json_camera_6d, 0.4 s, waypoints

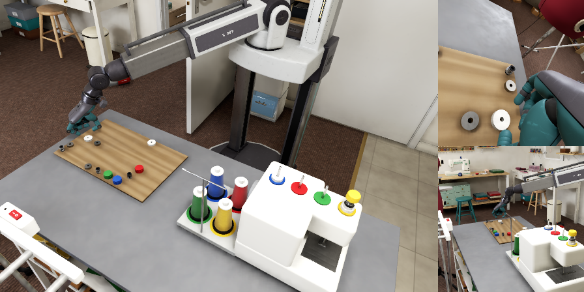R -505 -49 1177, 6 72 70, -90 34 -28, 22, tips 16 19 106, 17 76 105, 6 36 87, -8 31 78, -18 32 70. Base. Camera 798, 6 -76 -65
{"arm": {"position": [-0.505, -0.049, 1.177], "rotation": [0.433, 0.610, -0.663, -0.900, 0.338, -0.276], "gripper": 0.022, "thumb": [0.016, 0.019, 0.106], "index": [0.017, 0.076, 0.105], "middle": [0.006, 0.036, 0.087], "ring": [-0.008, 0.031, 0.078], "little": [-0.018, 0.032, 0.070]}, "base": [0.000, 0.000, 0.000]}

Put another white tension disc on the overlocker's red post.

{"arm": {"position": [-0.508, -0.027, 1.196], "rotation": [0.433, 0.610, -0.663, -0.900, 0.338, -0.276], "gripper": 0.022, "thumb": [0.016, 0.020, 0.106], "index": [0.017, 0.076, 0.105], "middle": [0.006, 0.036, 0.086], "ring": [-0.008, 0.031, 0.078], "little": [-0.018, 0.032, 0.071]}, "base": [0.000, 0.000, 0.000]}
